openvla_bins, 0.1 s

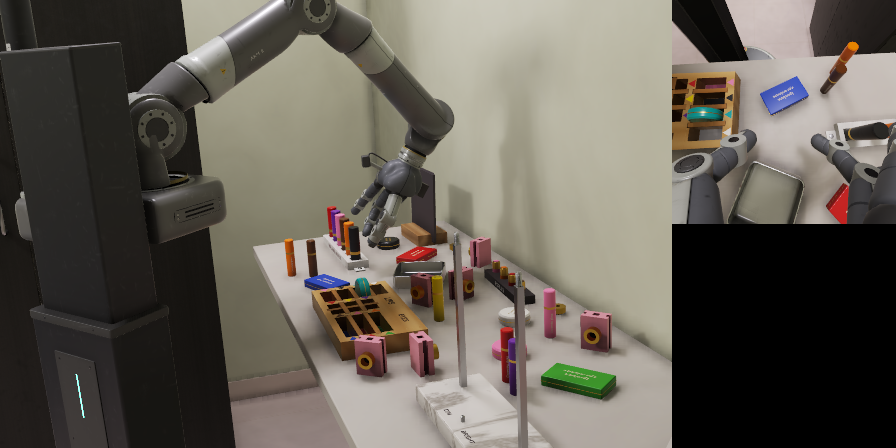R 81 19 1843, -46 87 16, -10 -23 97, 70, tips 0 -48 176, 30 125 157, 0 46 178, -30 125 157. Base. Camera 593, -8 -97 -24

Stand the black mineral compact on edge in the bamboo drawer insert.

130 125 144 130 133 115 117 128 128 128 128 128 128 128 128 128 128 128 128 128 128 128
